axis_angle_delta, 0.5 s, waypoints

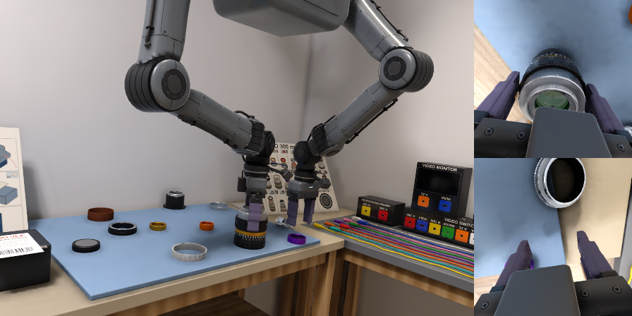R 70 -268 54, 0 0 -100, -2 -100 0, 68. L 68 -51 76, 0 0 -100, 77 -63 0, 94. Base. Camera -604 655 334, 73 -68 -10, -68 -73 9

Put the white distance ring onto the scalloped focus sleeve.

right position: 0.0 0.0 0.0
left position: 0.0 0.9 5.8; rotation: -0.01 0.00 -1.00 10.9
